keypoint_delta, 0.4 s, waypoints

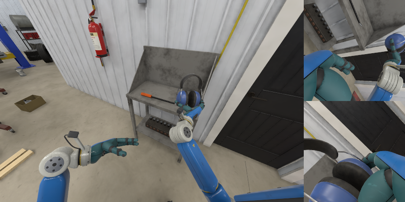R 203 350 450, -9 0 100, 100 0 9, 96, tips 15 -23 117, 21 114 116, 4 113 121. L -85 377 197, 98 -12 -14, -18 -64 -74, 96, tips 15 12 123, 21 -106 124, 4 -106 125. Base. Head -5 38. Camera 1528, 0 62 79, 100 0 0

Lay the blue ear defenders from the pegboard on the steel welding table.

R497500502500500499500499500t499525507i500487504m501481503 L497501502500500499501499500 B558542467 E500500
